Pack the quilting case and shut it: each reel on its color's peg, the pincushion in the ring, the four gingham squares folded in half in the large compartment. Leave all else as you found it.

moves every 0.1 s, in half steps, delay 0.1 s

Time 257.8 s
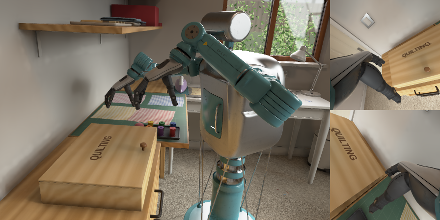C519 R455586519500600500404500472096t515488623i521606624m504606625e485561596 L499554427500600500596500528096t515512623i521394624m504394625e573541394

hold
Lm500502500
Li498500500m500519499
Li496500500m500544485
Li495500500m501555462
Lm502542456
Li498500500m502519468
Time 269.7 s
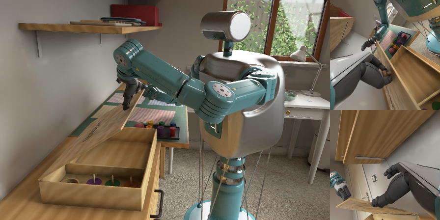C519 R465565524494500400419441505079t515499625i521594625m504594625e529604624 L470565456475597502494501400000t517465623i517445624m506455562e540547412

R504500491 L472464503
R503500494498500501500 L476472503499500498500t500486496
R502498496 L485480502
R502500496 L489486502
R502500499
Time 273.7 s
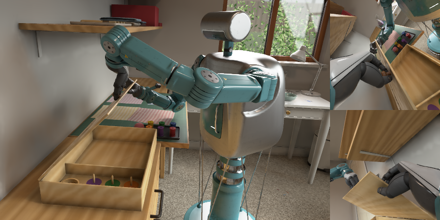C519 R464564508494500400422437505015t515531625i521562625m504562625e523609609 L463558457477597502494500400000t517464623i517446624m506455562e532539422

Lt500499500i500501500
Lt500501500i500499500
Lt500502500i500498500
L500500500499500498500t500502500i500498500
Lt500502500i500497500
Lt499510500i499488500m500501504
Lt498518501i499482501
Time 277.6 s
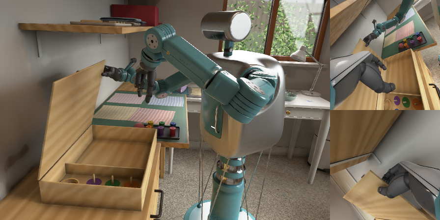C519 R434549510494500400402479506013t516534624i521562625m504562625e500589608 L488555447493600498549502413032t515486624i515421625m506456574e556542401

R444494503500500477500 L507512489502478492500
R446496504498500478500 L508510490500480493500
R455496503499502482500t499500500 L508508493501484495500
R467498503499502487500 L506506494502488496500
R478500502499500491500t500499500 L502504496501492497500
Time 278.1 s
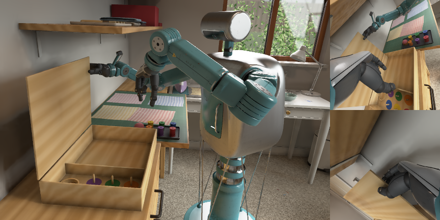C519 R421547511494500400400498506014t515533624i521562625m504562625e493578607 L490557445499600499564500423032t515486624i515421625m506456574e560542398

R487500501 L501502497500496500500
L500500500500498500500
hold
hold
L500500500
R497502499501500497500
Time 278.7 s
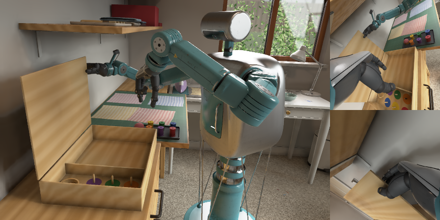C519 R418547511494500400400501506015t515532624i521562625m504562625e492576606 L490558444500600500567500425032t515486624i515421625m506456574e561542398

hold
R496500500501500497500
R491500501500500496500
R488500500500500496500
R488502500500500496500
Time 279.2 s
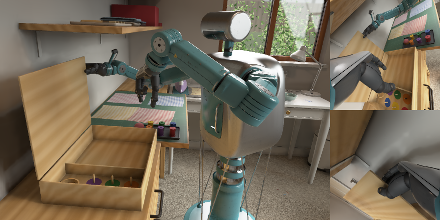C519 R417548511494500400400504506015t515532624i521562625m504562625e491575606 L490558444500600500566500425032t515486624i515421625m506456574e561542398

R488502500500500496500
R489500502500500496500e496488500
R491500501500500496500e496488500
R494500501
hold
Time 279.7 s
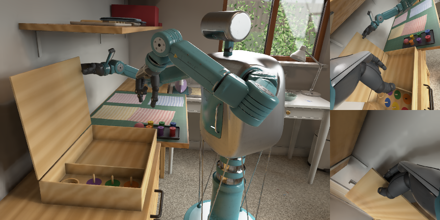C519 R414548511495500400401508505015t515532624i521562625m504562625e490572605 L490558444500600500566500425032t515486624i515421625m506456574e561542398

hold
hold
R497500499t500493501i500506500m500506500
R496500500t500488501i500512500m500512500
R493502500501500497500t500483500i500516500m500516500
R491502501t500482500i500518500m500518500
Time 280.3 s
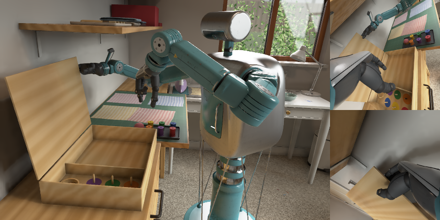C519 R413548511494500400401509506031t515524625i521570625m504570625e490572605 L490558444500600500566500425032t515486624i515421625m506456574e561542398

R488502500500500496500t500482500i500518500m500518500
R488502500t500487500
R490502499
R491502501499502498500
R494500501m500501500
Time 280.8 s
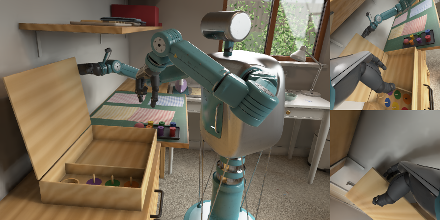C519 R410548511494500400401511506072t515504625i521590625m504590625e489570603 L490558444500600500566500425032t515486624i515421625m506456574e561542398

R496500500
hold
R498500501502500499500
hold
hold
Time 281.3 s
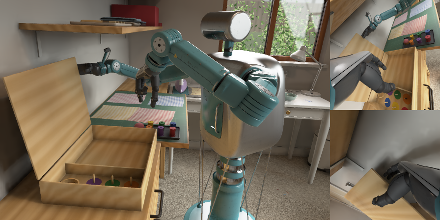C519 R409548512494500400401512506073t515503625i521591625m504591625e489570603 L490558444500600500566500425032t515486624i515421625m506456574e561542398

hold
Lt500502501i501496501m499500505
Lt500510502i503487502m499495523
Lt500520500i505480500m498472544
Lt500523498i506481499m499448544
Li506485497m500449527
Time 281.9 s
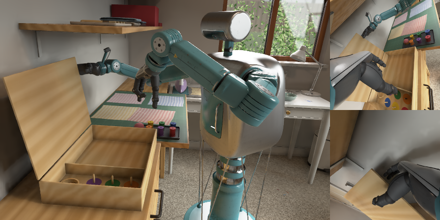C519 R409548512494500400401512506073t515503625i521591625m504591625e489570603 L490558444500600500566500425060t515499626i519405627m504444609e561542398

Li504492498m503464507
Lm502481500
hold
hold
hold
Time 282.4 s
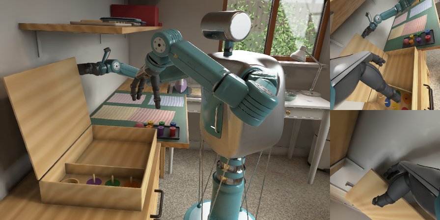C519 R409548512494500400401512506073t515503625i521591625m504591625e489570603 L490558444500600500566500425096t515512623i524394624m506394625e561542398

hold
R501500513 L501504506t500495501i500505501m500502500
R504500530 L503510517t500489501i500511501m500508500
R506500550 L505518527500498500500t500485501i500515501m500512500
R508502565501498502500 L507524535t500487500i500512500m500512500
R511506570508496502500 L508530542500498500500t500489500i500511500m500512500
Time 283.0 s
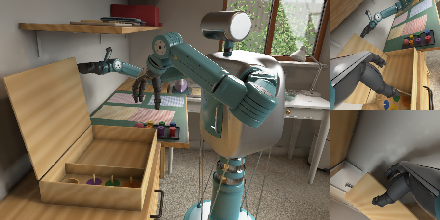C519 R410548519494501400401512506073t515503625i521591625m504591625e490570608 L491560449500600500567500426079t515499625i524408626m506403625e561543398

R513510566516494504500 L509532546500498500500t500489500i500511500m500512500
R517514557523490507500 L508532549t500493500i500505500m500512500e494506501
R517518553528488509500 L508532549502498499500t500495500i500505500m500505500e494506501
R518518550531488510500 L508532549502496499500t500501500i500501500e490508503
R519516549529488511500 L508532549t500496500i500503500m500501500e486506508
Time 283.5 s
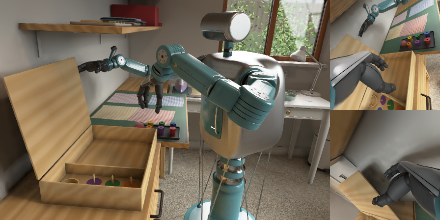C519 R415553536500519402400506501073t515503625i521591625m504591625e495568620 L493569461500600500569500427054t515487624i524419625m506418625e559545399

R521520548528490509500 L510532548500498500500t500499500i500501500m500502500e483508510
R519520549530490508500 L508530549t500495500i500503500m500503500
R518520547531488510500 L509530551500498500500t500501500i501500500
R517518548531488510500 L508526553t500501500i500499500
R519520549530490508500 L510520552501498502500i500499500
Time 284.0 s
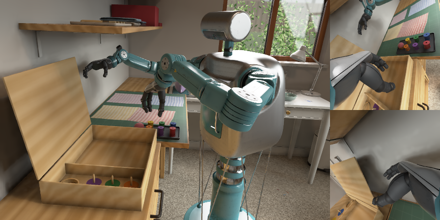C519 R420559549507546412400498491073t515503625i521591625m504591625e500564628 L496577475500600500570500429049t515485625i524421626m506420625e554548401

R518518547530490508500 L511516554501496502500
R520518546531488510500 L510516557
R520520546529488511500 L509516555500498500500
R518520547528488509500 L509514555
R518520547530490508500 L510514557500498500500
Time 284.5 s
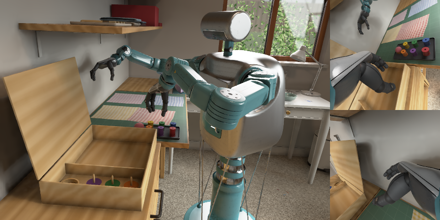C519 R426565563510569429402494480073t515503625i521591625m504591625e504560634 L499582490500600500572500430051t515486625i524420626m506420625e546549407

R520520546531490510500 L510516557500498500500e461498532
R522520545531488510500e517482520 L510516557500498500500
R520520546530488508500 L509514555500498500500
R520520546530490508500 L510512557500498500500
R520524546530490508500 L510514557500496500500
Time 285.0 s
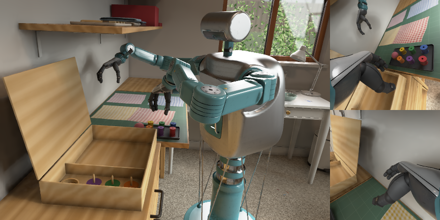C519 R432571576510587452405493469073t515503625i521591625m504591625e509556640 L501586505500600500573500432051t515486625i524420626m506420625e535550416

R519524544528490509500 L510514557
R519522544529488511500 L509516555
R522520545531488510500 L509516555501498502500
R522522545530490508500 L510514557
R521522543530490508500 L509514555500498500500
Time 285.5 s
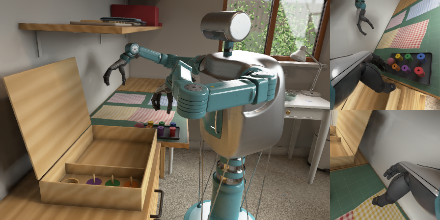C519 R437578589505598479409496458073t515503625i521591625m504591625e515553645 L504590520500600500575500434051t515486625i524420626m506420625e526552430

R518520538526490508500 L510512548502498499500
R514516531520492507500 L506510538
R510512522514496504500 L505508527500498500500
R508508514510498501500 L503506517
R504504507505498501500 L502502508
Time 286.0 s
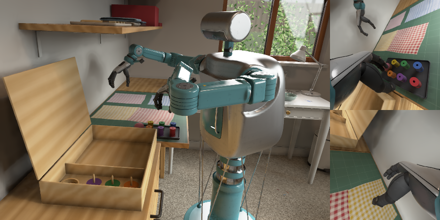C519 R441583598500600499413500452073t515503625i521591625m504591625e521551648 L506593531500600500576500435051t515486625i524420626m506420625e521553441

R501500502
hold
hold
B500502496
B501509486
B502518472
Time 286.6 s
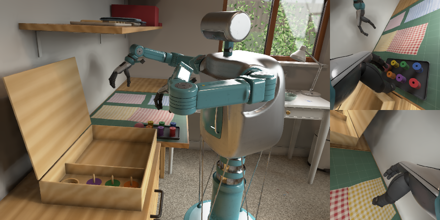C519 R442583600500600500412500452073t515503625i521591625m504591625e522550649 L507593531500600500575500434051t515486625i524420626m506420625e520553442

B504527458
B505534446
B506539437
B507542432
B507543431
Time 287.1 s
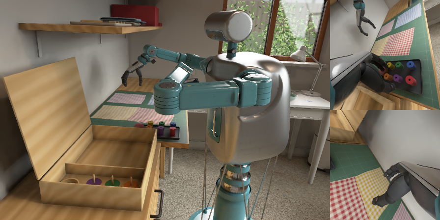C519 R460583611500600500405500470073t515503625i521591625m504591625e545550644 L510593531500600500561500421051t515486625i524420626m506420625e508553441

B507542433
B506539438
B505534446
B504526457
B503518471
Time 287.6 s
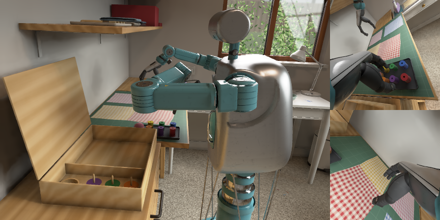C519 R485583619500600500400500493073t515503625i521591625m504591625e577550630 L514593529500600500541500409051t515486625i524420626m506420625e489553443

B501509486
hold
hold
hold
hold
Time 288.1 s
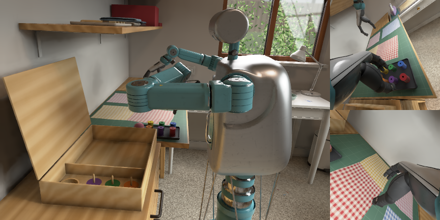C519 R489583620500600500400500497073t515503625i521591625m504591625e583550626 L515593529500600500537500407051t515486625i524420626m506420625e485553444

hold
hold
L500502500t500499500i500501500
L502510503t500497500m500501500
L504520507t501492499i500504499m500504499
L504532511t500497500i500502500m500501500
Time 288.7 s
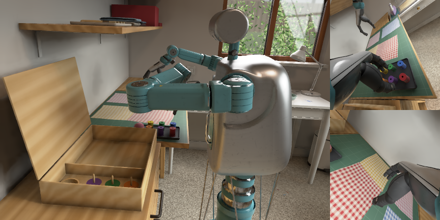C519 R489583620500600500400500497073t515503625i521591625m504591625e583550626 L515594530500600500537500407049t515485625i524421625m506421625e486554444

L506544515t500501500i500500501
L510554517i500499500
L510560517i500499500
L505564513
L503562510
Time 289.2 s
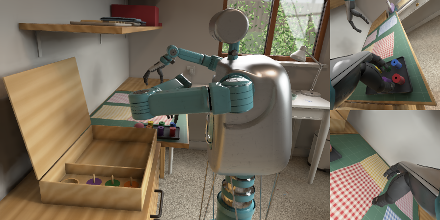C519 R489583620500600500400500497073t515503625i521591625m504591625e583550626 L517608534500600500537500407047t515484624i524422625m506422625e487562448

L502554503
L501544502e505520497
L500532500
L500522500
hold
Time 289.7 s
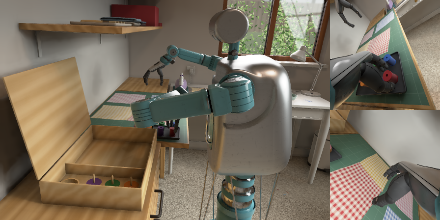C519 R489583620500600500400500497073t515503625i521591625m504591625e583550626 L517620535500600500537500407047t515484624i524422626m506422625e489569448

hold
hold
Lt500495500i500505500m500505500
hold
Lt500495500i500505500m500505500
Lt500496500i500506500m500505500
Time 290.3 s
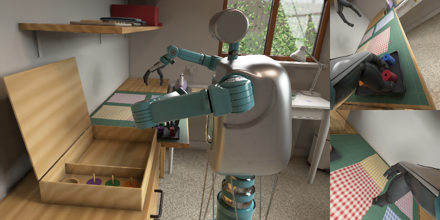C519 R489583620500600500400500497073t515503625i521591625m504591625e583550626 L517621534500600500537500407040t515480624i524426626m506426625e490570448

Lt500496500i500505500m500505500
Lt500496500i500506500m500505500
Lt500496500i500506500m500505500
Lt500496500i500506500m500505500
Lt500499500i500503500m500505500
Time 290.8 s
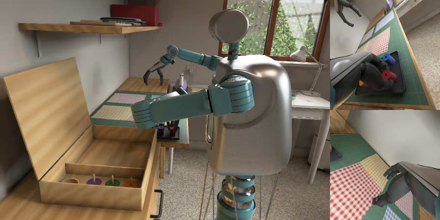C519 R489583620500600500400500497073t515503625i521591625m504591625e583550626 L517621534500600500537500407027t515476625i524434626m506433625e490570448

Lt500501500i500500499m500505500
Lt500497499i500503499m500501499
Lt501490498i499505499m500501499
Lt501487497i499506499m500502498
Lm500503499
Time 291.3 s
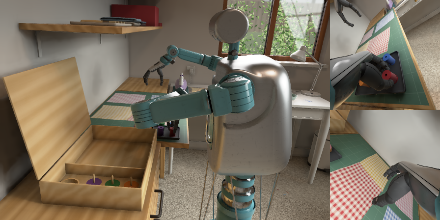C519 R489583620500600500400500497073t515503625i521591625m504591625e583550626 L517621534500600500537500407025t515475624i524435626m506435625e490570448

Lt501490498i499507498m500504499
hold
Lt501490498
hold
Lt501489497
L500492500i499507498m500504498
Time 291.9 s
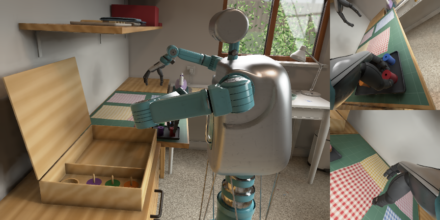C519 R489583620500600500400500497073t515503625i521591625m504591625e583550626 L517621534500600500537500407024t515474624i524435626m506436625e490570448

L500480500t501488497
L500458500
L500436500
L498424489i498508498
L495420473500496500500e485448483
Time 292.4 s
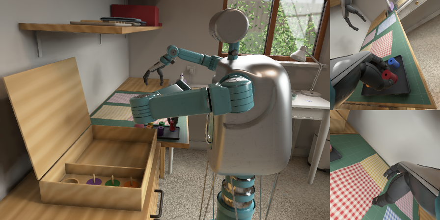C519 R489583620500600500400500497073t515503625i521591625m504591625e583550626 L517610534500600500537500407023t515474624i524436625m506436625e488566448

L491424454500494500500t501487497
L489436437500492500500m500505498
L482456422499488498500
L473478411499488498500
L470492406498488501500
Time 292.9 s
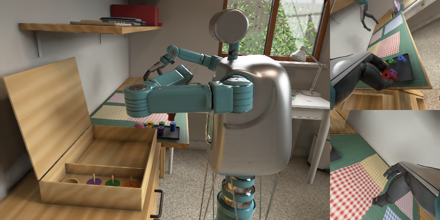C519 R489583620500600500400500497073t515503625i521591625m504591625e583550626 L513593518500600501544500410023t515474624i524436626m506436625e485555437

L469500404498486501500e513494395
L468500405499486498500e522492387
L472500424499488498500
L484502461
hold
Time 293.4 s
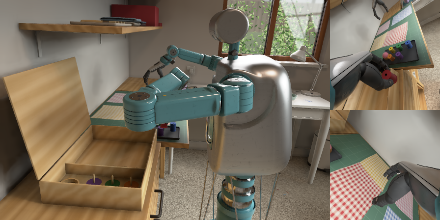C519 R489583619500600500400500497073t515503625i521591625m504591625e583550626 L505593496500600501554500416023t515474624i524436626m506436625e489554409

L501500502
hold
hold
L489500490
L478500478498498501500
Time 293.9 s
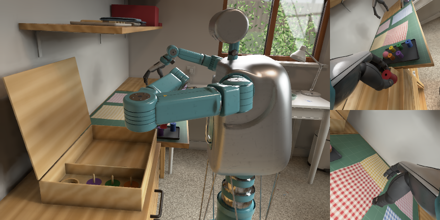C519 R489583620500600500400500497073t515503625i521591625m504591625e583550626 L505593495500600500554500416023t515474624i524436626m506436625e489554408

L462500462500494500500
L450502451500492500500
L440502438500492500500
L434502432500492500500
L435502429500490500500
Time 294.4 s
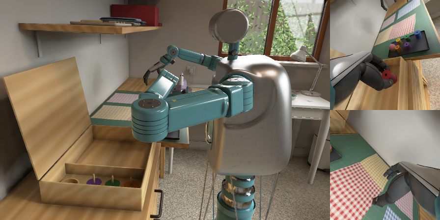C519 R489583620500600500400500497073t515503625i521591625m504591625e583550626 L492593483500600500558500419023t515474624i524436626m506436625e496554393

L440502426498488501500
L454502418498486501500
L469502412500484500500
L478502407500484500500
L479502405500482500500
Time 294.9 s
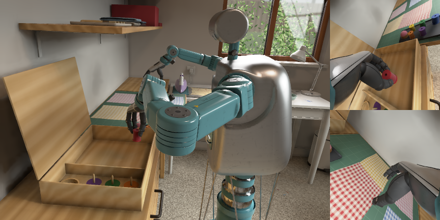C519 R489583620500600500400500497073t515503625i521591625m504591625e583550626 L479594461500600500568500427023t515474624i524436626m506436625e512552374

L481502404498482501500
L483502403498482501500
L490500404500484500500
L500500405500488500500t502487497i499509497m500504499
L509500404500492500500
